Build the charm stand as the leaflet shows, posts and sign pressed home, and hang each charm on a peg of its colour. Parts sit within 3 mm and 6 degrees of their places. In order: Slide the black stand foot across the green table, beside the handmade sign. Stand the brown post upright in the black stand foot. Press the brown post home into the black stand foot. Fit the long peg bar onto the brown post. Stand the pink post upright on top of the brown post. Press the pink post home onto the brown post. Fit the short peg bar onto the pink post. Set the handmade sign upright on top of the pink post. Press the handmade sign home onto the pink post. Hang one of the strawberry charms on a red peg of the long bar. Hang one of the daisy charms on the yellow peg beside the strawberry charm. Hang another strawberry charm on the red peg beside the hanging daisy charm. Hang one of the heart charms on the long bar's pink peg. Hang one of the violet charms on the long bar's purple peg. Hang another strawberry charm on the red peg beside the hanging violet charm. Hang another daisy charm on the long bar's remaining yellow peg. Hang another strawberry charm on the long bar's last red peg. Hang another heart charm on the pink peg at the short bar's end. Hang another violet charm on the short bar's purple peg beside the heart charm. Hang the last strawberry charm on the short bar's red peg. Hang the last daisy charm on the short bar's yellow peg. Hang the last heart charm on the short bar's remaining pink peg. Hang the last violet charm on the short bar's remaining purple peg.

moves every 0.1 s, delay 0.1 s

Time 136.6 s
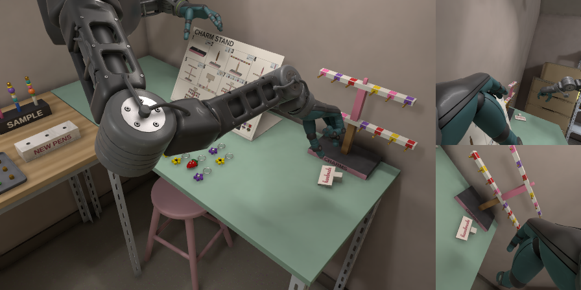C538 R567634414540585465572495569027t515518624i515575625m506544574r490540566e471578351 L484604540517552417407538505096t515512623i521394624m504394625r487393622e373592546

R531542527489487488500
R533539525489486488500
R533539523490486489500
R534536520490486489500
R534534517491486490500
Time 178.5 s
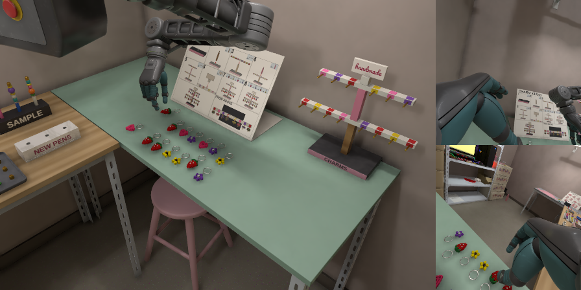C538 R454642478513598487470491405023t514521624i515573626m506544574r490540566e520573457 L361599525583552479456538418096t515512623i521394624m504394625r487393622e308587427

R520523471503480505500
R521524470503480505500
R522524470503480505500
R523525470503480505500
R523525470503481505500
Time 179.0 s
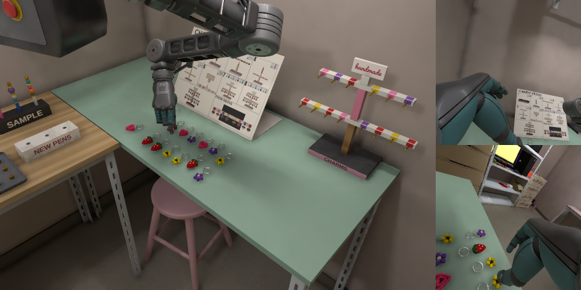C538 R465654463507600496505495400023t514521624i515573626m506544574r490540566e525572447 L361599525583552479456538418096t515512623i521394624m504394625r487393622e308587427

R522525471502482504500
R519521475502484504500
R515516481501488503500
R509509489501493501500
hold
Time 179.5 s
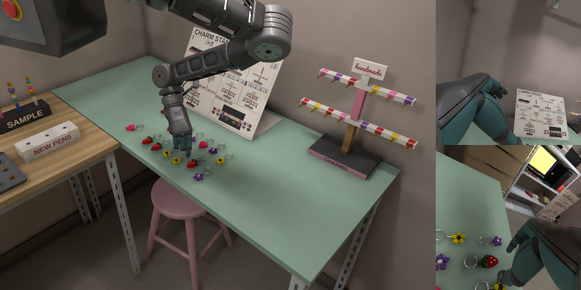C538 R474665451500600500532500405023t514521624i515573626m506544574r490540566e528570438 L361599525583552479456538418096t515512623i521394624m504394625r487393622e308587427

hold
hold
hold
R504510501500501500500
R508520502500502500500
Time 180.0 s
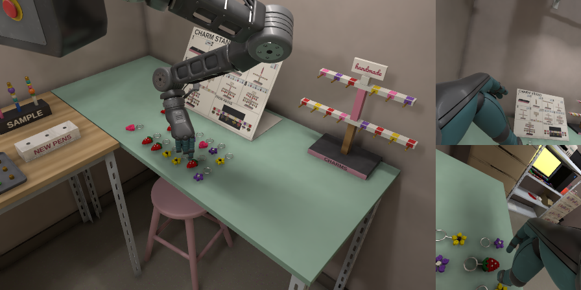C538 R475666451500600500533500405023t514521624i515573626m506544574r490540566e527570438 L361599525583552479456538418096t515512623i521394624m504394625r487393622e308587427

R509526501
R508525501500502501500
R505522500
R502518500
hold
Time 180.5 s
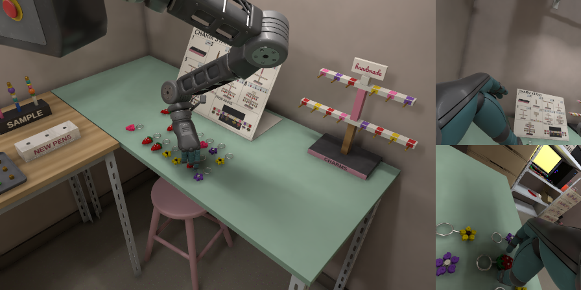C538 R478677451500600500530500405023t514520624i515572625m506544574r490540566e525574439 L361599525583552479456538418096t515512623i521394624m504394625r487393622e308587427

R499507501t501506500i500495500
hold
R499507500
Rt501506500i500494500
Rt501507500
Ri500493500
Rt501508499i500492499
Rt501509499i500491499
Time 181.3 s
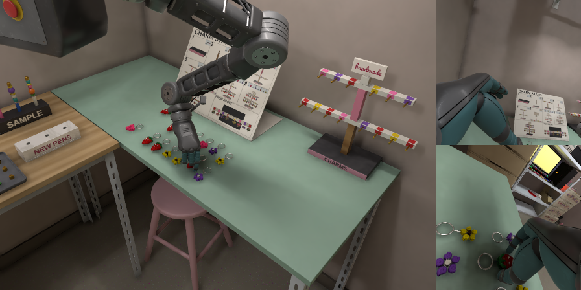C538 R478677451500600500530500405020t514523625i514572626m506544574r490540566e525574439 L362600525583552479456538418096t515512623i521394624m504394625r487393622e308587427

Rt501508498i501492498
Rt502512497i502487497m500500498r500500498
Rt502516496i503482496m500500497r500500497
Rt502515496i503482496m500500497r500500497
Rm500500497r500500497
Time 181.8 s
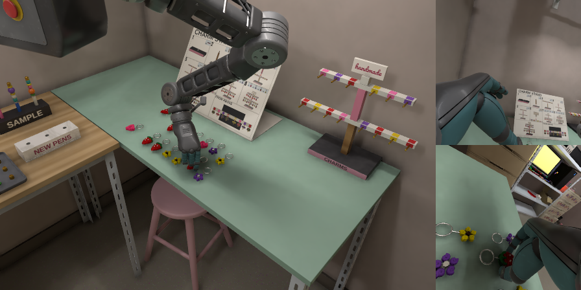C538 R478677451500600499530499405013t515528624i515570625m506544571r490541563e525574439 L362600524583552479456538418096t515512623i521394624m504394625r487393622e308587427

Rm500500497r500500497
hold
Rm500500497r500500497
hold
Rm500500497r500501497
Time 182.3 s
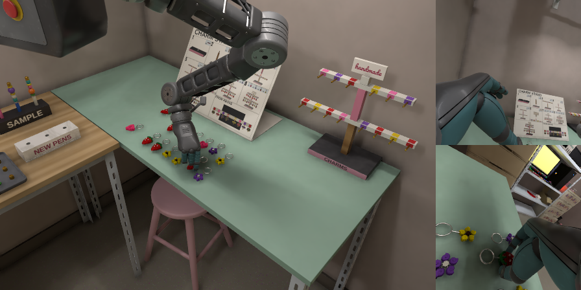C538 R478677451500600499530499405013t515529624i515570625m506544567r490541559e525574439 L362600524583552479456538418096t515512623i521394624m504394625r487393622e308587427

R499501503
R499491503502500500500m500500497r500501498
R504482504504500498500
R513478505507500494500
R522481508511501490500i502484496m500501499r500501499
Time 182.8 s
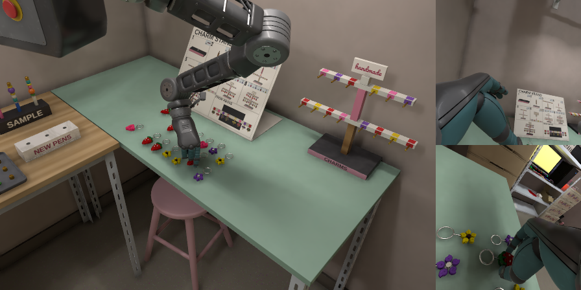C538 R480672452504600504530503405013t515528624i515569626m506544563r490542556e527571437 L361599525583552479456538418096t515512623i521394624m504394625r487393622e308588427

R526485512513501488500
R529488513514501487500
R532489513514500486500
R533491512515500486500
R534493512515500486500
